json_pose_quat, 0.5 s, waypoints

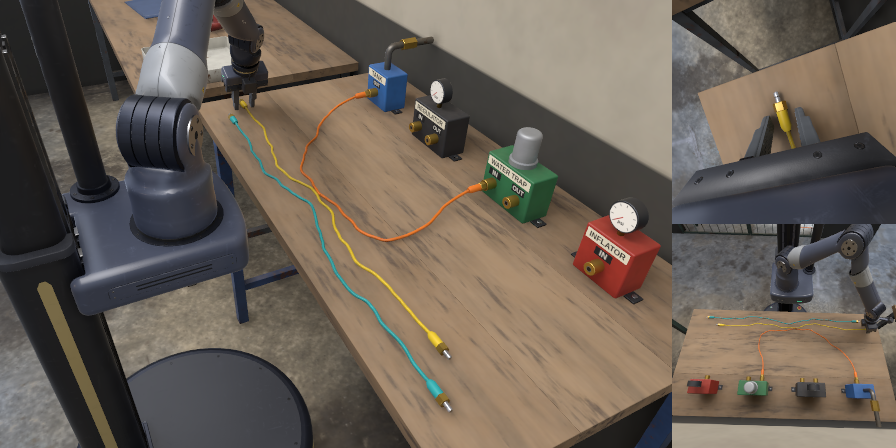R 356 512 15, 1 35 -94, 100 -3 0, 33. Base. Camera -48 -833 673, 36 70 -61, 90 -45 2
{"arm": {"position": [0.356, 0.512, 0.015], "rotation": [0.124, -0.705, -0.686, -0.130], "gripper": 0.033}, "base": [0.000, 0.000, 0.000]}

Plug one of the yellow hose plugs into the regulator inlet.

{"arm": {"position": [0.357, 0.512, 0.013], "rotation": [0.123, -0.705, -0.686, -0.131], "gripper": 0.000}}
